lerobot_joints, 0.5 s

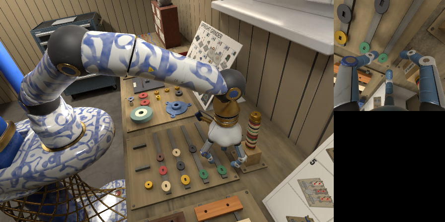R joints 46 54 35 73 -31 63 -9, 572 -249 41, -1 1 -100, 100 1 -1, 55, tips 0 -36 146, 31 18 146, -31 18 146. Torso joints 518. Base. Camera 393 -598 532, 8 79 -61, 97 -21 -14
{"j1.pos": 45.5, "j2.pos": 53.9, "j3.pos": 34.6, "j4.pos": 73.2, "j5.pos": -30.7, "j6.pos": 62.6, "j7.pos": -8.7, "grip.pos": 39, "thumb_x.pos": 0.0, "thumb_y.pos": -36.1, "thumb_z.pos": 146.2, "index_x.pos": 30.8, "index_y.pos": 17.6, "index_z.pos": 146.0, "middle_x.pos": -31.0, "middle_y.pos": 17.6, "middle_z.pos": 146.4, "t1.pos": 518.4, "forward.pos": 0.0, "left.pos": 0.0, "turn_left.pos": 0.0}

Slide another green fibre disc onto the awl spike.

{"j1.pos": 47.5, "j2.pos": 55.7, "j3.pos": 35.3, "j4.pos": 72.4, "j5.pos": -32.2, "j6.pos": 62.2, "j7.pos": -9.4, "grip.pos": 39, "thumb_x.pos": 0.0, "thumb_y.pos": -36.2, "thumb_z.pos": 146.2, "index_x.pos": 30.9, "index_y.pos": 17.7, "index_z.pos": 145.9, "middle_x.pos": -31.1, "middle_y.pos": 17.7, "middle_z.pos": 146.3, "t1.pos": 518.4, "forward.pos": 0.1, "left.pos": 0.0, "turn_left.pos": 0.0}
